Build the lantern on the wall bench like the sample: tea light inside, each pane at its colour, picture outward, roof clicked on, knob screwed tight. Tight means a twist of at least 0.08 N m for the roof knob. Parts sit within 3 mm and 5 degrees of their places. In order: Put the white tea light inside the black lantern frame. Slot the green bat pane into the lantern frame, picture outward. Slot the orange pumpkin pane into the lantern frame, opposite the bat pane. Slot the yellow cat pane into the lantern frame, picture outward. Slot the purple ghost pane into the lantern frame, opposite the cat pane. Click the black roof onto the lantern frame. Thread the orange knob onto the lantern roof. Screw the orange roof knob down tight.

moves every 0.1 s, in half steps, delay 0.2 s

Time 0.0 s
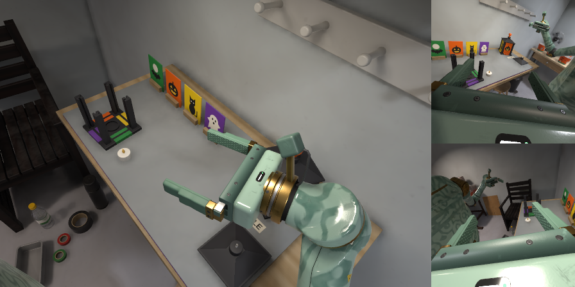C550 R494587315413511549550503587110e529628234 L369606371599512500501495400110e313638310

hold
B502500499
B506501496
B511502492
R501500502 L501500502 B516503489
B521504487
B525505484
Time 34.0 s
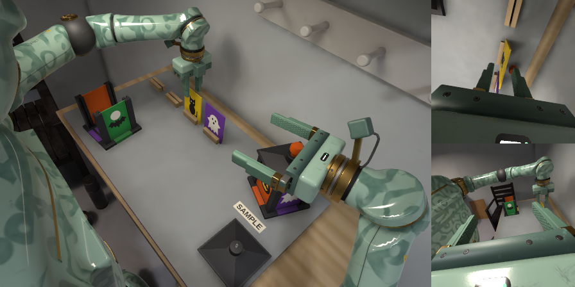C550 R521587328422511561562503578110e543628243 L490648425500600500576500565036e418594410

L500504500500500500464
L500500500
hold
hold
L500496500
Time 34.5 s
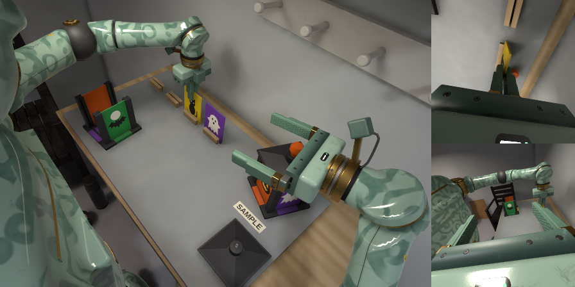C550 R521587328422511561562503578110e543628243 L490650425500600500576500565002e418595410

L500484500
L497466500502504499500
L490436498502516499500
L481416495500532500500
L468424493499548498500
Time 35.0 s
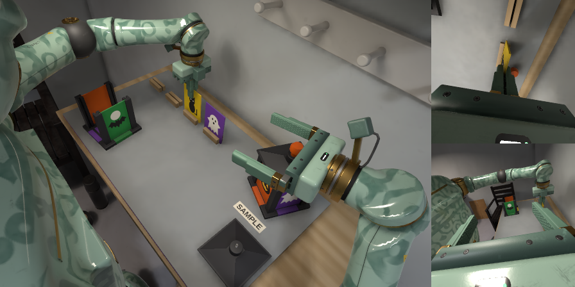C550 R521587328422511561562503578110e543628243 L489643425500600501579499561002e417591411

L461446494499560498500
L458462494498566501500
L457470492498566501500
L457472492500566500500
L457474492500566500500
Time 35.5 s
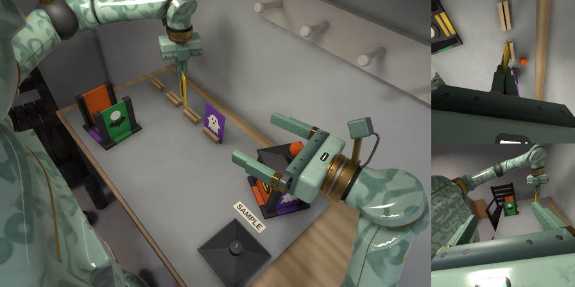C550 R521587328422510561562503579110e543628243 L479628423500600500600499509002e407581413

L458474494500566500500
L460472492500566500500
L460472492500566500500
L457474492500566500500
L457476492498564501500
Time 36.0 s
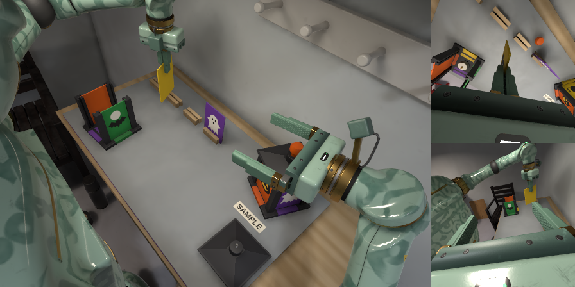C550 R521587328422511561562503579110e543628243 L468622422501600500588500453002e395576412

L458476494498566501500
L460480492499566498500
L460484492499566498500
L458488494500566500500
L458490494500566500500
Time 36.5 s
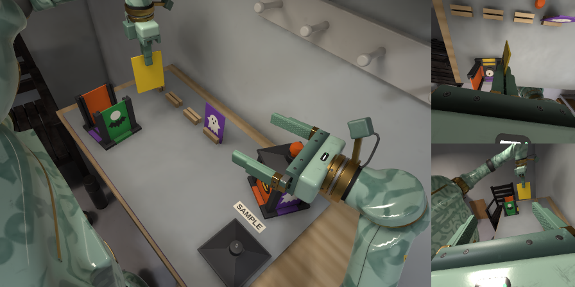C550 R521587328422511561562503579110e543628243 L457616420501600500543499410002e384573411

L457494492500566500500
L457496492500566500500
L457498492500566500500
L460498492500566500500
L460498492500566500500
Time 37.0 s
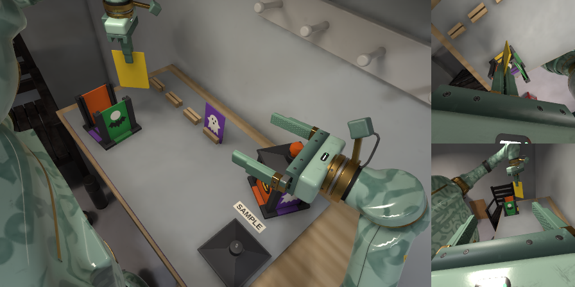C550 R521587328422511561562503579110e543628243 L445614418500600500481500402002e372573408

L461498494500564500500
L469500494498548501500
L482500497498526501500
L493498498500512500500
hold
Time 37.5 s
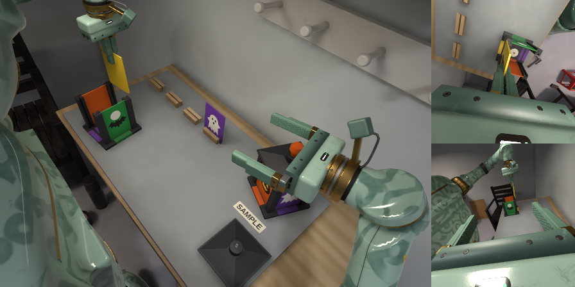C550 R521587328422511561562503578110e543628243 L435614417500600499432499426002e365575405

hold
L500500500
L496502501
L493504504503498500500
L491506505
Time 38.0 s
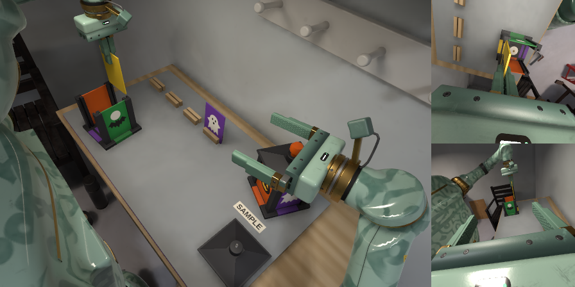C550 R521587328422511561562503578110e543628243 L434614417500600500431500427002e364576405

L494508502
L497510500
L499510498
L500508500
L500510500
